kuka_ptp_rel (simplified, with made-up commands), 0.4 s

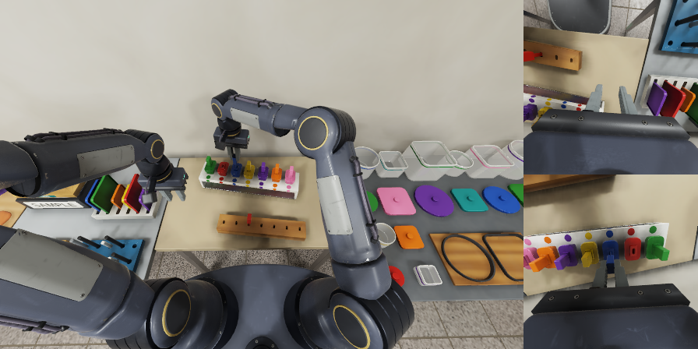R joints -26 65 15 56 -31 75 55, 544 93 170, -1 1 -100, 17 99 0, 12. L joints 0 10 -3 119 -25 53 14, 361 260 196, 0 1 -100, 0 100 1, 30. Torso joints 524. Base. Camera 45 0 748, 58 -1 -81, -1 -100 0

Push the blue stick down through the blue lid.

R: PTP_REL {A1 1.21, A2 1.74, A3 0.80, A4 1.84, A5 -2.13, A6 -3.32, A7 1.39}
R: GRIP(30.1)
L: PTP_REL {A1 -0.03, A2 -0.14, A3 0.04, A4 -0.05, A5 0.05, A6 0.19, A7 -0.03}
SET_torso({t1 -1.0})
